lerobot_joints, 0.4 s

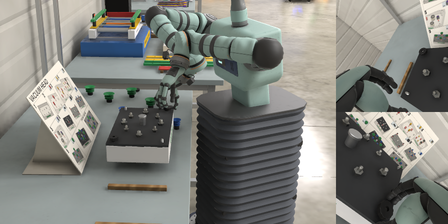R joints 120 11 -94 98 -136 116 -74, 394 88 120, -1 0 -100, 83 -55 0, 42, tips 12 12 104, 20 66 106, 5 67 105. L joints 96 85 -73 127 109 -118 142, 472 291 218, 0 0 -100, -77 -64 0, 38, tips 13 -14 105, 20 -65 106, 5 -64 105. Torso joints 216. Base. Camera 1005 1622 750, -35 -86 -37, -93 37 0
{"right_j1.pos": 119.9, "right_j2.pos": 10.7, "right_j3.pos": -93.7, "right_j4.pos": 98.3, "right_j5.pos": -136.0, "right_j6.pos": 116.2, "right_j7.pos": -74.4, "right_grip.pos": 52, "right_thumb_x.pos": 12.3, "right_thumb_y.pos": 11.7, "right_thumb_z.pos": 104.4, "right_index_x.pos": 20.0, "right_index_y.pos": 65.9, "right_index_z.pos": 105.6, "right_middle_x.pos": 5.4, "right_middle_y.pos": 66.7, "right_middle_z.pos": 105.4, "left_j1.pos": 96.3, "left_j2.pos": 84.5, "left_j3.pos": -73.2, "left_j4.pos": 127.3, "left_j5.pos": 109.1, "left_j6.pos": -117.6, "left_j7.pos": 142.3, "left_grip.pos": 47, "left_thumb_x.pos": 12.9, "left_thumb_y.pos": -13.9, "left_thumb_z.pos": 104.7, "left_index_x.pos": 19.6, "left_index_y.pos": -64.5, "left_index_z.pos": 105.6, "left_middle_x.pos": 5.0, "left_middle_y.pos": -64.2, "left_middle_z.pos": 105.3, "t1.pos": 215.7, "forward.pos": 0.0, "left.pos": 0.0, "turn_left.pos": 0.0}

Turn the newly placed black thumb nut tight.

{"right_j1.pos": 120.0, "right_j2.pos": 10.6, "right_j3.pos": -93.8, "right_j4.pos": 98.0, "right_j5.pos": -136.1, "right_j6.pos": 116.0, "right_j7.pos": -74.4, "right_grip.pos": 52, "right_thumb_x.pos": 11.9, "right_thumb_y.pos": 12.1, "right_thumb_z.pos": 104.4, "right_index_x.pos": 20.2, "right_index_y.pos": 66.7, "right_index_z.pos": 105.2, "right_middle_x.pos": 5.4, "right_middle_y.pos": 66.8, "right_middle_z.pos": 105.3, "left_j1.pos": 96.3, "left_j2.pos": 84.5, "left_j3.pos": -73.2, "left_j4.pos": 127.2, "left_j5.pos": 109.1, "left_j6.pos": -117.6, "left_j7.pos": 142.3, "left_grip.pos": 47, "left_thumb_x.pos": 13.6, "left_thumb_y.pos": -13.9, "left_thumb_z.pos": 104.9, "left_index_x.pos": 19.6, "left_index_y.pos": -64.5, "left_index_z.pos": 105.7, "left_middle_x.pos": 5.0, "left_middle_y.pos": -64.3, "left_middle_z.pos": 105.3, "t1.pos": 215.8, "forward.pos": 0.0, "left.pos": -0.1, "turn_left.pos": 0.0}
